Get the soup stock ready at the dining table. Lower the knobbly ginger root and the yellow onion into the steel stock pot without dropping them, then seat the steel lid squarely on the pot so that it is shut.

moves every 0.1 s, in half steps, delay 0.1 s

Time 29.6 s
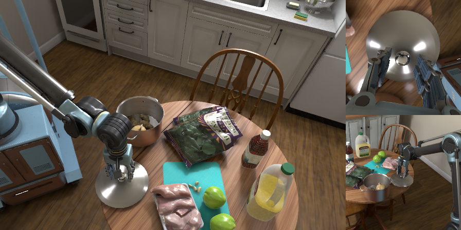C547 R474704362500600499400500508057

R498514500
hold
R500498502
hold
hold
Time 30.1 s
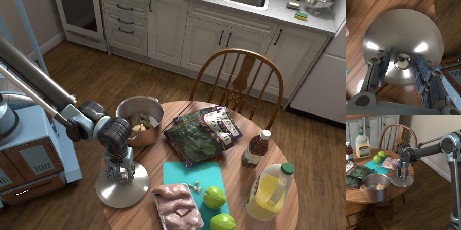C547 R474706362500600499400500508057

hold
R498498500500500500460
R498498500500500500460
R500498502500500500460
R500498502500500500464
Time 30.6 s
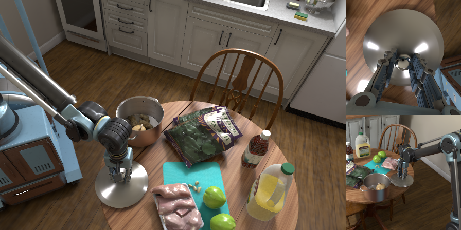C547 R474706362500600500400500508034

hold
hold
hold
hold
R498476502
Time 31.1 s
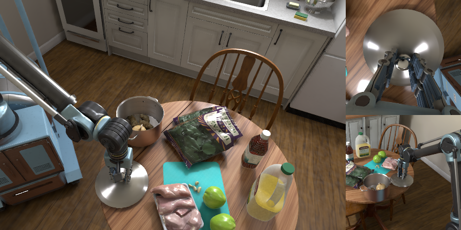C547 R474706362500600500400500508034

R498452502
R498424502
R500406502
R498394502
R499392506
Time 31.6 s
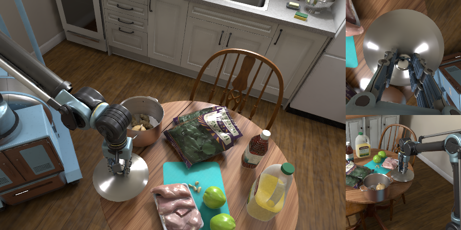C547 R474687362500600500400500508034

R501398524
R507412548
R513442577
R516472599
R519490611
